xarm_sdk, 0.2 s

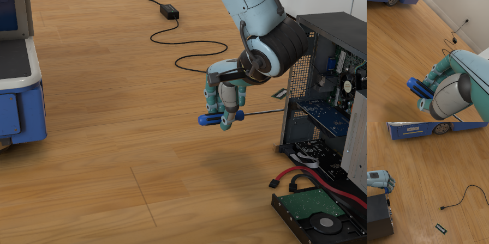R 443 612 95, -18 6 -98, -98 -7 18, 19, tips 18 38 148, 25 75 149, 5 74 149, -15 71 145, -33 71 130. Camera 1283 236 573, -83 29 -47, 32 95 3
arm.set_servo_cartesian([443.3, 611.7, 95.0, 169.7, 4.0, -86.4])
arm.set_gripper_position(138)
arm.move_thumb(18.1, 37.9, 148.0)
arm.move_index(25.3, 74.8, 149.3)
arm.move_middle(4.8, 73.7, 149.4)
arm.move_ring(-14.8, 70.9, 145.1)
arm.move_little(-32.6, 71.2, 129.9)

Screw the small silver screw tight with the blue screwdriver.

arm.set_servo_cartesian([442.3, 606.1, 94.9, 169.6, 4.0, -86.5])
arm.set_gripper_position(26)
arm.move_thumb(16.6, 52.0, 144.0)
arm.move_index(24.9, 67.7, 147.4)
arm.move_middle(4.4, 68.5, 147.5)
arm.move_ring(-15.4, 69.4, 143.9)
arm.move_little(-32.5, 71.2, 129.9)
